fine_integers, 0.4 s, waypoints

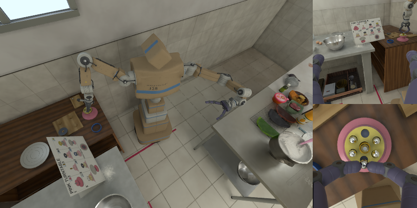R 46 -631 100, -6 -28 -96, -97 23 0, 8, tips 0 -14 130, 0 11 131. L 436 292 368, 8 -99 -7, -100 -7 -5, 126, tips 0 75 146, 0 -74 147. Base. Camera 786 -299 1235, -49 20 -85, 27 96 7
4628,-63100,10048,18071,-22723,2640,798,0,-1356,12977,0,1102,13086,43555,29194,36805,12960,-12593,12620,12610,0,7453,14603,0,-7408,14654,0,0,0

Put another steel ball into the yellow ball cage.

4594,-63077,9683,18089,-22753,2663,0,0,-796,12661,0,253,12613,43503,29181,36828,12956,-12601,12622,12610,0,7458,14600,0,-7410,14652,14,17,-3
